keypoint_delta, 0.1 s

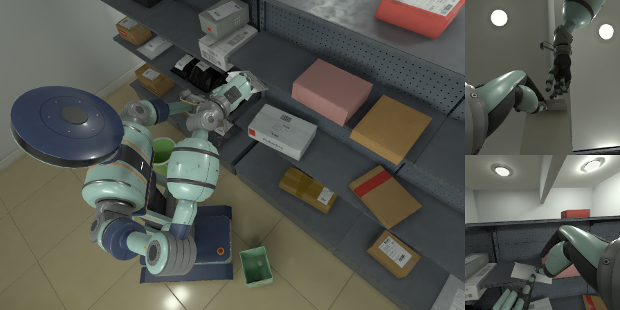R -45 591 609, 5 63 78, 82 -47 32, 8, tips 15 30 124, 15 63 125, 6 44 75, -10 40 67. L -55 651 639, 79 -61 7, 57 77 30, 0, tips 14 -44 124, 17 -52 126, 6 -45 63, -10 -44 55. Camera 2091, -9 85 51, 99 10 0

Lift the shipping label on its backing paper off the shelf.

R500499500496503498504499501t500499500i500501500m500499499r500500500 L501501501t510464480i508537478m500500501r500500500
